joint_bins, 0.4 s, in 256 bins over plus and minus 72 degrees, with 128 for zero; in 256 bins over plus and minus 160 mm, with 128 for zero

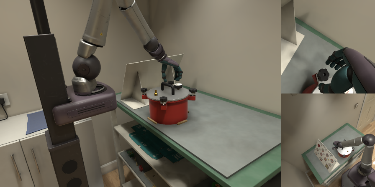R joints 29 24 37 121 93 -21 -89, 515 16 175, 0 0 -100, 99 -17 0, 51, tips 15 14 124, 21 79 125, 4 80 125, -12 80 122, -27 82 109. Torso joints 769. Base. Camera -138 -818 471, 45 83 -33, 86 -50 -8

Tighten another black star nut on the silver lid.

127 130 127 128 120 127 136 134 128 128 128 128 128 128 128 128 128 128 128 128 128 128 128 128 128 128 128
